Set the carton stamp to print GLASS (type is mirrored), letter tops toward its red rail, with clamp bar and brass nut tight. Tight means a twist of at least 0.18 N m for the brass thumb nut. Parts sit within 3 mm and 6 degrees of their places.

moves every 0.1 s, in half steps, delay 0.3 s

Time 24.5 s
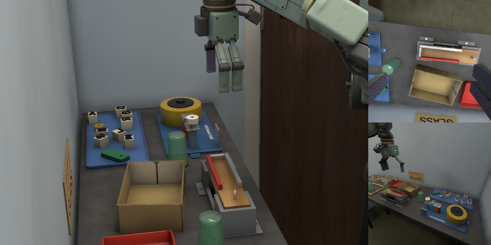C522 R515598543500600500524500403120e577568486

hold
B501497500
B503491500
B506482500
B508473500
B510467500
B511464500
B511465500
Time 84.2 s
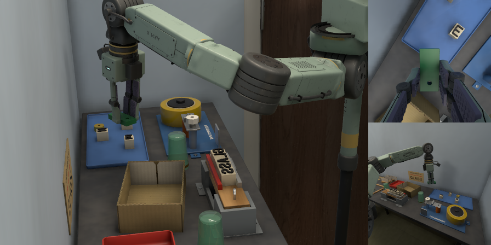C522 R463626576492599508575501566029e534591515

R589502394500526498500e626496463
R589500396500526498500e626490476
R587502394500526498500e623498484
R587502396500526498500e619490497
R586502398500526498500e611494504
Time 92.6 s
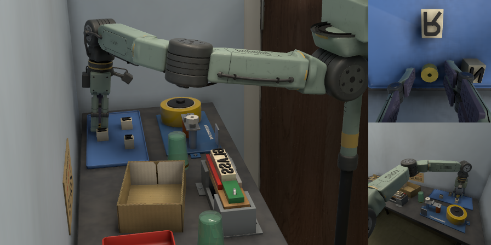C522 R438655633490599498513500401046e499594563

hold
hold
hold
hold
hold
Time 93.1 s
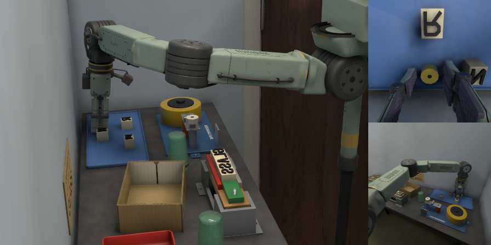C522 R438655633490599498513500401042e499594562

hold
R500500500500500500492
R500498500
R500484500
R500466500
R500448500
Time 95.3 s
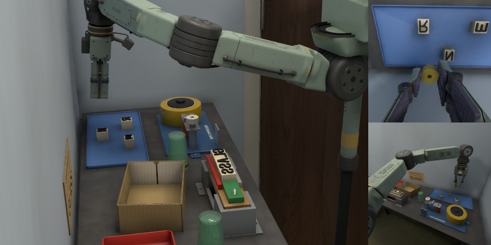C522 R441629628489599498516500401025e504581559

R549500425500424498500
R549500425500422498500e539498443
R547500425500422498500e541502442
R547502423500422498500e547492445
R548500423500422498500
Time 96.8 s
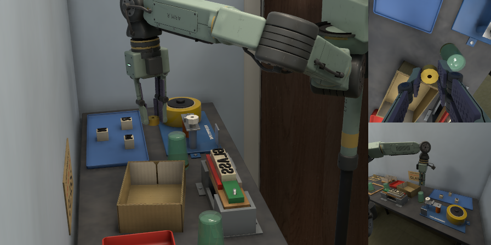C522 R479625568505599492586500552025e545572515

R547500427500424498500
R547500427500424498500
R547500427500424500500e576512482
R547500427500424500500e574522480
R547500425500424500500e575510490
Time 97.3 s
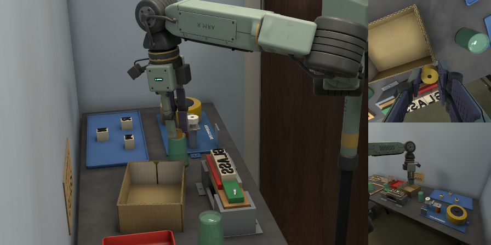C522 R491625550510599496536500593025e565572507

R547498425498424498500
R545500428498424498500e571502501
R545500428500424500500e566522495
R547502425500428500500e564522498
R544504432500438500500e557504507
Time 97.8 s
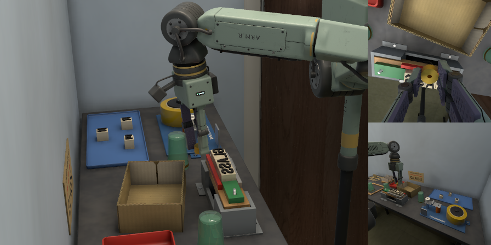C522 R505625528509599504460500592025e587574504

R537508443500456498500
R528514454498472498500
R516524472498486500500
R507528489
R500526500
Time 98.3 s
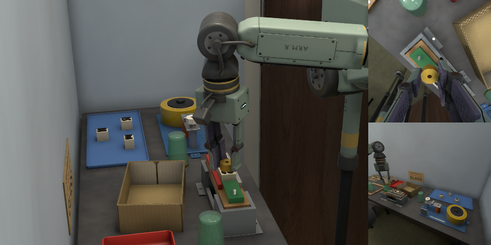C522 R517626510505599509415500553025e603577505

R498520502
R500510500
hold
R500500500
hold
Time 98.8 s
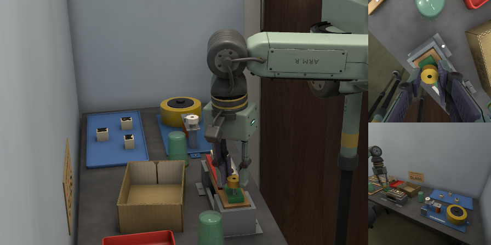C522 R519633506505599509412500547025e606579504

hold
R500502500
R500504500
R500506500
R500508500
R500510500
R500510500
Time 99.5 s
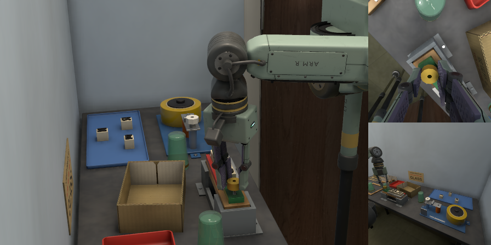C522 R519634506505599509412500547025e606580504

R500510500
R500510500
R500500500
hold
hold
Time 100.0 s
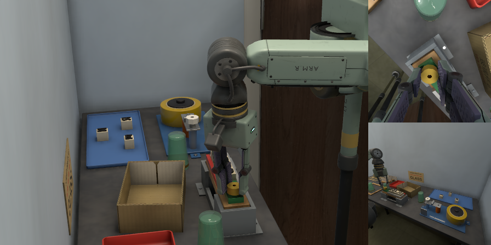C522 R519636506505599509412500547025e606581504

hold
hold
hold
R500500500500500500511
hold
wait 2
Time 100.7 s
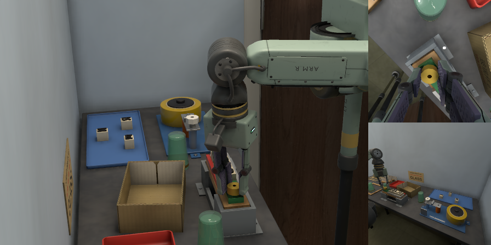C522 R519636506505599509412500547025e606581504

hold
R502502502492500503500
R502504504483498508500
R502502504485466508500
R500500502492426503500e510500503
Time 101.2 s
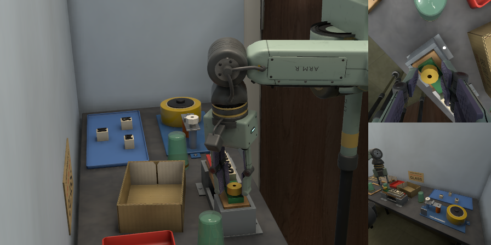C522 R519636506505600508412500547037e606581504

R500500500498404500500
R500502500500398500500e499510496
R502500500500398500500e500506498
R500502500500398500500
R500500500500398500500e500500500
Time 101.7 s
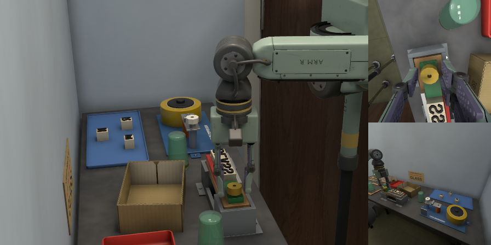C522 R519637506500600500400500495037e609579506

R500498500500400500500
R500500500500418500500e501490504
R500500498500442500484
R500500500500470500500
hold
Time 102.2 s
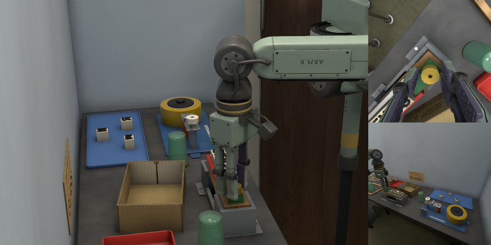C522 R519637506500600500443500418037e610578506

hold
hold
hold
R500500500500504500494
R500500500502538500500
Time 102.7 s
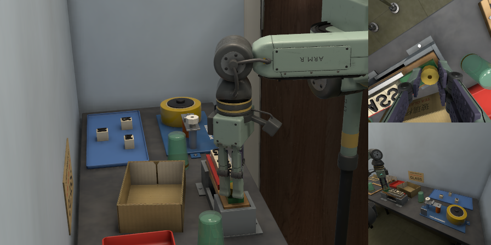C522 R519637506500600499461500408026e610576507

R500500500502584500500
R498500500500610500500
R500500502500616500500
R500500502500618500500
R500500502502618500500e496548484
R498500502502616500500
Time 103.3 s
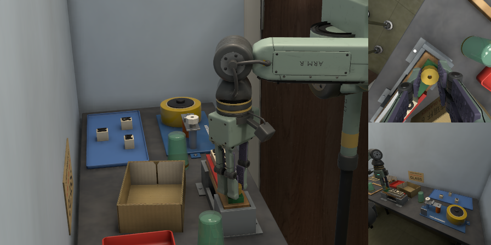C522 R519637506500600500421500439025e609581505

R498502502502618500500e497518494
R500500502502616500500e502502500
R500500502500616500500e500508498
R500500502500616500500e502494502
R500500502502616500500
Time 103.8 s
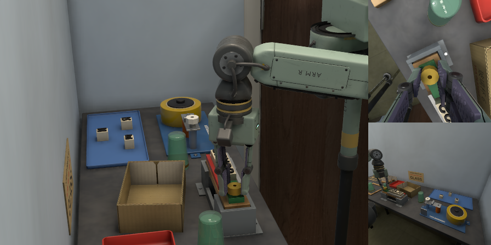C522 R519637506500600500405500530025e608590502

R500500502502618500500e498500500
R500500500500618500500e500494502
R500500500500618500500
R500500500500616500500e500494502
R500500500500616500500
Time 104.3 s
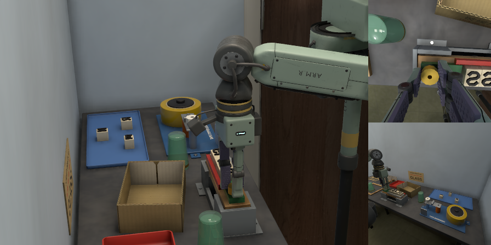C522 R519637506500600500492500600025e608591502

R500500500500614500500e500500500
R500500500500618500500e500494502
R500500500500616500500
R500500500500618500500e498498500
R500500498500614500500e500492502
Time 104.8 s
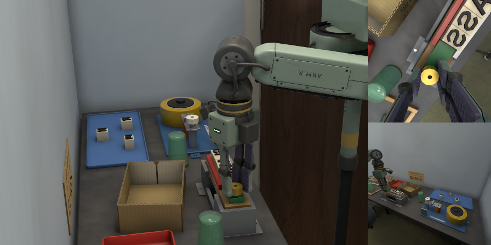C522 R519637507500600500584500554025e608591502

R500500500500616500500e502500500
R500500500500618500500e498498500
R500500500500616500500
R500500500500612500500e495520495
R500500500500576500500
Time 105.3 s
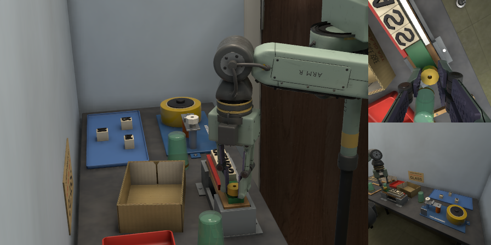C522 R519637507500600500588500452025e608591502

R500500500500532500500
hold
hold
R498500500500500500511
hold
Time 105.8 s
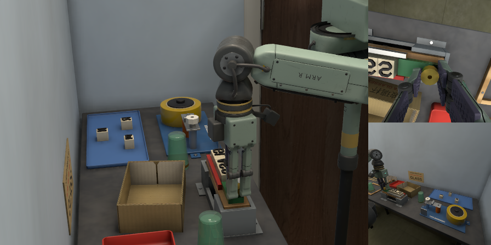C522 R519637506500600500529500404025e608593501

hold
hold
R502500500500496500500
R502500500500464500500
R500500500500420500500
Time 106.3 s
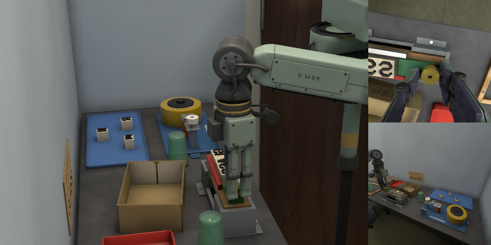C522 R519637507500600500529500404036e607593501

R500500500500396500500
R500500500500388500500
R500500500500390500500
R500500500500390500500e506458513
R500500500500388500500
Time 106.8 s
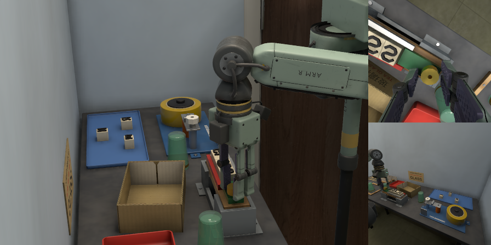C522 R519637506500600500570500429037e608590502

R500500500500390500500
R500500500500390500500e501492504
R500498500500388500500
R500500500500388500500e500502500
R500498498500388500500e500500500
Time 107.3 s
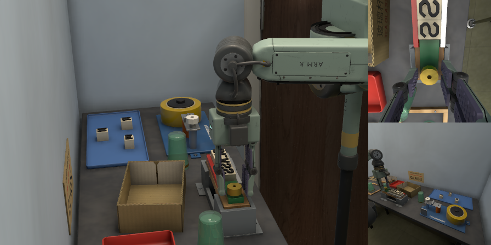C522 R519637507500600500598500522037e609579505

R500500500500392500500e499510496
R500500500498390500500e500500500
R500500500500388500500e500496502
R500500498500390500500e500500500
R500500500500390500500e500494502
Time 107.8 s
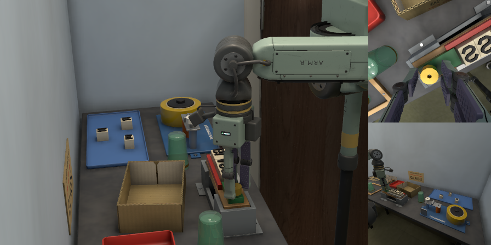C522 R519637506500600500532500595037e609579505

R500500500500392500500e500504498
R500500500500390500500e500500500
R500500500500388500500e500506498
R500500500500388500500e500496502
R500500500500388500500e500504498
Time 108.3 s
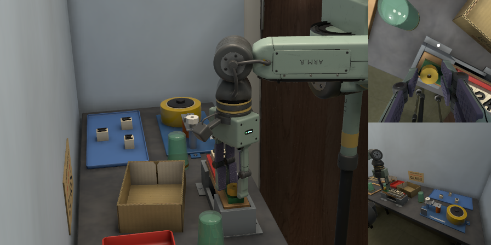C522 R519637506500600500436500577037e609579505

R500500500500390500500e500500500
R500500500500388500500e500496502
R500500500500390500500e498498500
R500500500500390500500
R500500500500412500500
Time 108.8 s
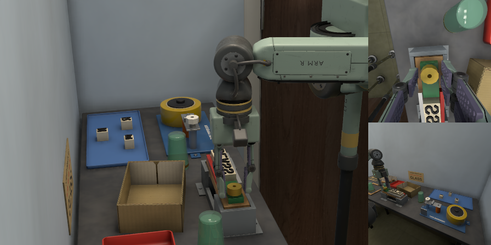C522 R519637506500600500401500484037e610579505

R500500500500440500484e499482508
R500498500500466500500
R500500500
hold
hold
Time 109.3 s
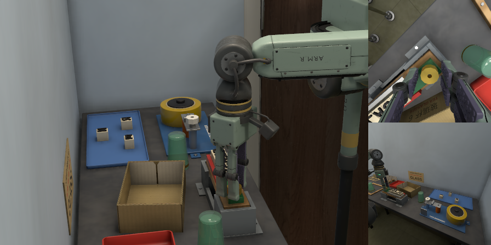C522 R519637506500600500443500418036e609575507

hold
R500500500500504500494
R500500500500538500500
R500500500500584500500
R500500500500608500500
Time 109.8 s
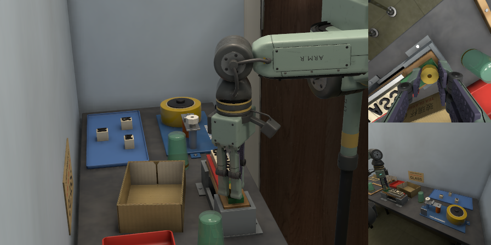C522 R519637506500600500451500413026e609575507

R500500500500616500500
R500500500500614500500e492548483
R500500500500616500500
R500500500500618500500
R500500500500618500500
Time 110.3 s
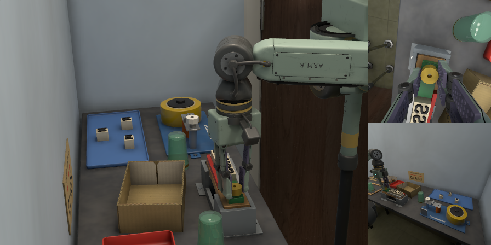C522 R519637506500600500403500477026e609582504

R500500500500616500500e496504499
R500500500500618500500
R500500500500616500500e498492502
R498500500500618498500e500490502
R500500500500616500500
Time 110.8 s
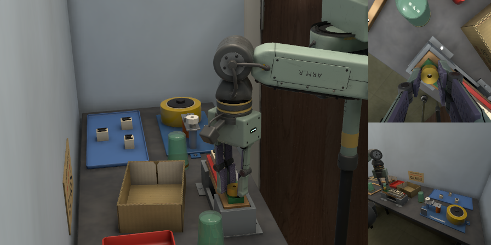C522 R519637506500600500426500567026e608591502

R500500500500618500500e500500500
R500500500500614500500e498498500
R500500500500616500500e500498500
R498500500500616500500e500492502
R500500500500616500500
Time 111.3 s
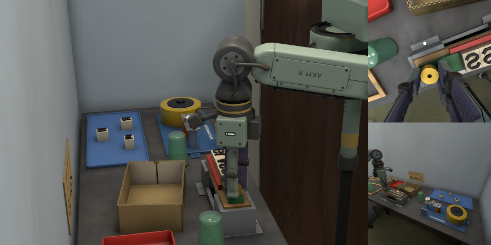C522 R519637506500600500534500594026e608591502

R500500500500618500500e498500500
R498500500500616500500e500498500
R500500500500616500500e496504499
R500500500500618500500e500494502
R500500500500614500500
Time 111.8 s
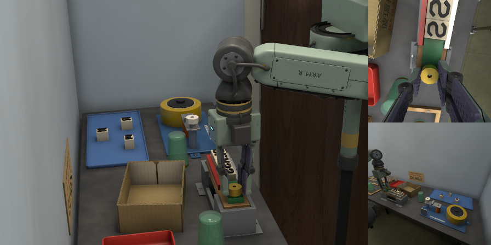C522 R519637506500600500599500515026e608591502

R500500500500614500500e498498500
R500500500500618500500e502494502
R500500500500612500500
R500500500500576500500
R500500500500532500500
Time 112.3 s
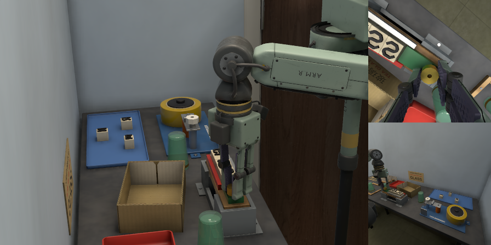C522 R519637506500600500560500420026e608591502

hold
hold
R500500500500500500511
hold
hold
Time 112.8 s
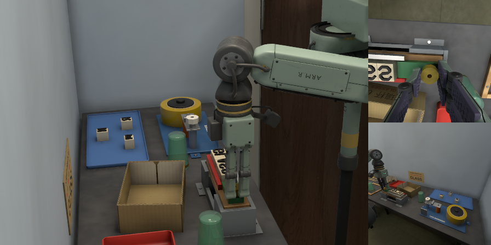C522 R519637506500600500519500402026e608593501

hold
R500500500500496500500
R500500500500462500500
R500500500500418500500
R500500500500394500500
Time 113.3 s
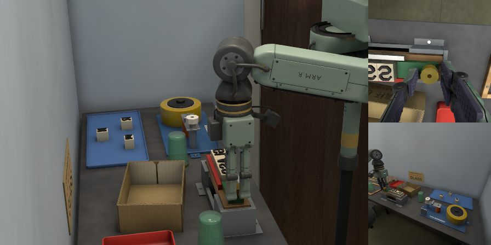C522 R519637506500600500519500402037e608593501

R500500500500388500500e506456513
R500500500500386500500
R500498500500386500500
R500500500500388500500
R500500500500388500500e503486506
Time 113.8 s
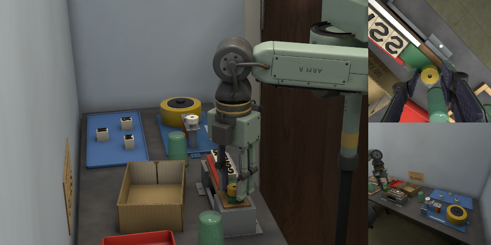C522 R519637506500600500584500446037e609586503

R500500500500388500500e502496502
R500500500500388500500e502506498
R500500500500386500500e502500500
R500500500500388500500e502496502
R500500500500388500500e502500500
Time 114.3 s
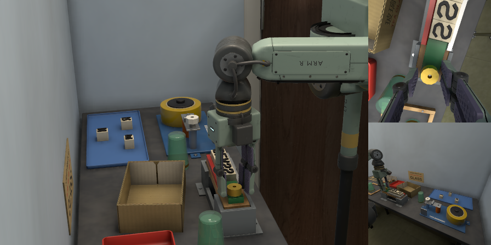C522 R519637506500600500589500545037e609579505

R500500500500388500500e502504500
R500500500500388500500e500506498
R500498500500388500500
R500498500500386500500e500500500
R500500500500388500500e500502500
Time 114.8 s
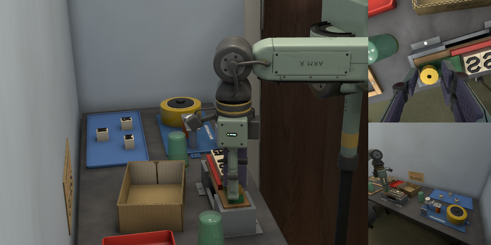C522 R519637506500600500506500600037e609579505

R500502500500388500500e499510496
R502500500500390498500e500498500
R500500500500386500500e498504498
R500500500500388500500e500498502
R500500500500388500500e500504498
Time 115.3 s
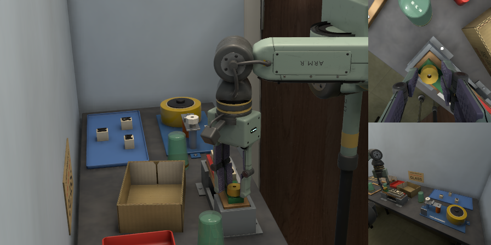C522 R519637506500600500416500555037e610579505

R500498500500388500500e498500500
R500500500500388500500e498496502
R500500500500388500500e498500500
R500500500500412500500
R500500500500438500484
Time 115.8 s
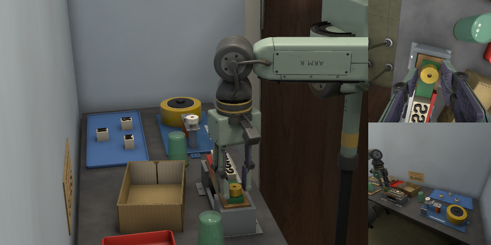C522 R519637506500600500406500465037e610580505

R500500500500466500500
R500500500500488500500
hold
hold
hold
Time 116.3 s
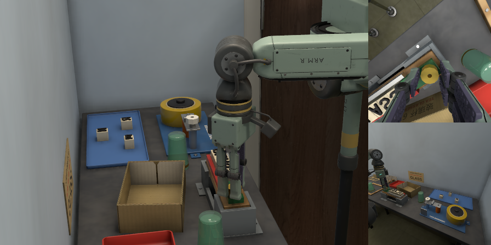C522 R519637506500600500452500412029e610577506

R500500500500502500493
R500500500500538500504
R500500500500584500500e498540484
R500500500500610500500
R500500500500614500500
R500500500500614500500
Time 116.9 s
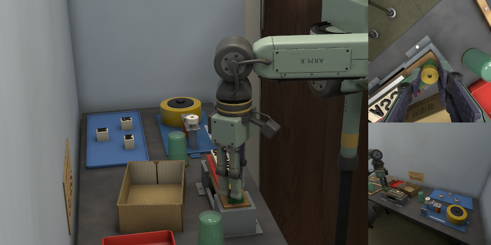C522 R519637506500600500443500418026e610578506

R500500500500618500500
R500500500500618500500
R500500502500616500500e498506498
R500500502500614500500
R500500500500616500500e500494502
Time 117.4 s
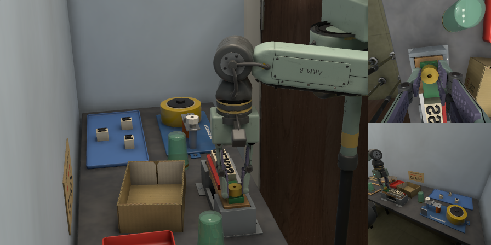C522 R519637506500600500400500508026e609589502

R498500500500616500500e498490502
R500500500500616500500
R500500500500616500500e500498500
R500500500500618500500
R500500500500618500500e498498500
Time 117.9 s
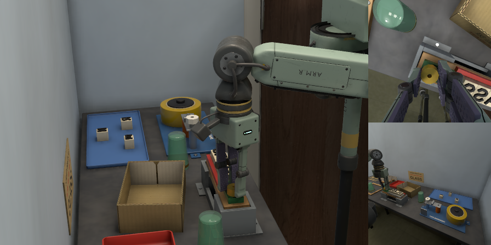C522 R519637506500600500460500591026e608590502

R500500500500614500500e500494502
R500500500500614500500
R500500500500616500500e500494502
R500500500500616500500
R500500500500616500500e500500500
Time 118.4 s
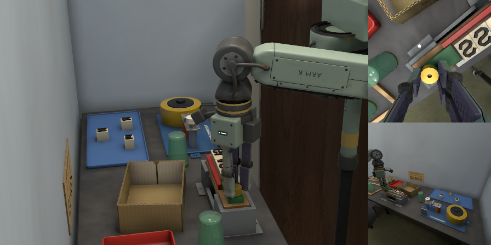C522 R519637506500600500553500585026e608590502

R498500500500616500500e500492502
R500500500500616500500
R500500500500616500500e498498500
R500500500500616500500e500492502
R500500500500614500500
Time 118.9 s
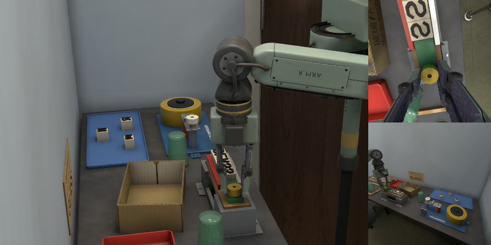C522 R519637506500600500599500484026e608590502

R500500500500614500500
R500500500500580500500
R500500500500532500500
hold
hold
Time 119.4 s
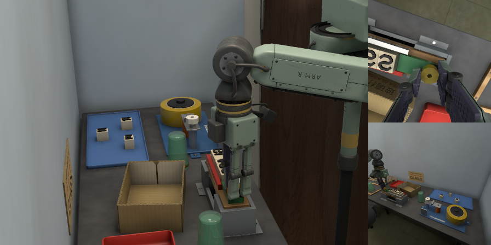C522 R519637506500600500533500406026e608593501

R500500500500500500511
hold
hold
hold
R500500500500496500500
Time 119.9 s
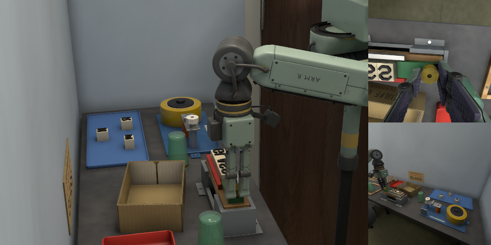C522 R519637506500600500520500402026e607595501

R500500500500462500500
R500500500500420500500
R500500500500396500500
R500500500500388500500e507460511
R500500500500388500500
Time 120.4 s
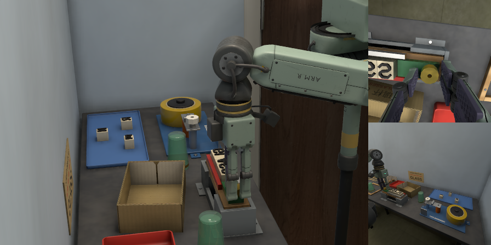C522 R519637506500600500531500405037e607594501

R500498500500388500500
R500500500500386500500
R500500500500386500500
R500500500500386500500e503482508
R500498500500390500500e502492504
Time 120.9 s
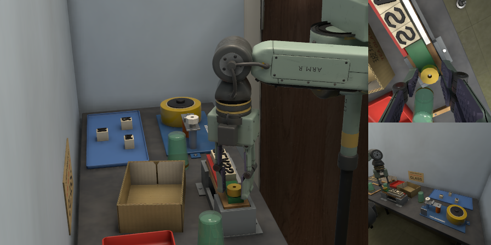C522 R519637506500600500597500474037e609584503

R500500500500388500500e502496502
R500500500498388500500e502500500
R500500500498388500500e504502499
R500500500500390500500e502506498
R500500500500390500500
